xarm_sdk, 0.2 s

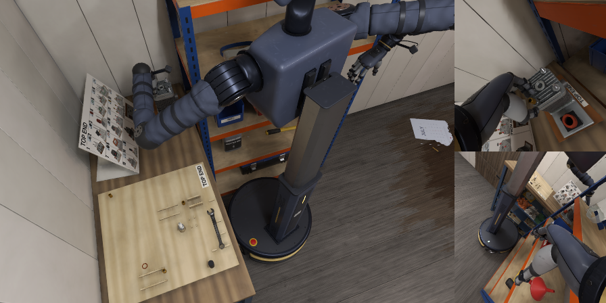R 17 -466 242, 0 0 -100, 13 99 0, 96, tips 15 -12 123, 21 106 124, 4 106 125, -13 107 122, -28 104 102. L 579 287 191, -1 0 -100, -94 35 1, 29, tips 15 -24 124, 23 -69 126, 6 -69 125, -10 -40 64, -21 -38 58. Base. Camera -428 561 1135, 46 -30 -83, -59 -81 -4
right.set_servo_cartesian([16.7, -465.8, 241.8, 179.8, -0.1, 172.4])
right.set_gripper_position(850)
right.move_thumb(15.0, -12.0, 123.1)
right.move_index(21.1, 105.7, 124.2)
right.move_middle(4.0, 106.2, 125.3)
right.move_ring(-12.5, 106.7, 121.6)
right.move_little(-28.1, 104.4, 102.2)
left.set_servo_cartesian([579.0, 286.7, 190.8, 179.3, -0.1, -110.7])
left.set_gripper_position(261)
left.move_thumb(15.1, -24.3, 124.1)
left.move_index(23.4, -68.8, 125.5)
left.move_middle(5.8, -68.8, 125.0)
left.move_ring(-9.9, -39.5, 64.3)
left.move_little(-21.2, -38.2, 58.0)
base.move(0.0, 0.0, 0.0)

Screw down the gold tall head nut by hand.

right.set_servo_cartesian([17.0, -466.0, 241.7, 179.8, -0.1, 172.4])
right.move_thumb(14.9, -11.9, 123.1)
right.move_index(21.1, 105.6, 124.3)
right.move_middle(3.9, 106.2, 125.3)
right.move_ring(-12.6, 106.7, 121.6)
left.set_servo_cartesian([579.7, 287.6, 190.3, 179.7, 0.3, -84.6])
left.set_gripper_position(264)
left.move_thumb(15.1, -24.2, 124.1)
left.move_middle(5.8, -68.2, 124.9)
left.move_ring(-9.9, -39.4, 65.7)
left.move_little(-20.9, -38.2, 58.0)
base.move(-0.1, 0.0, 0.0)
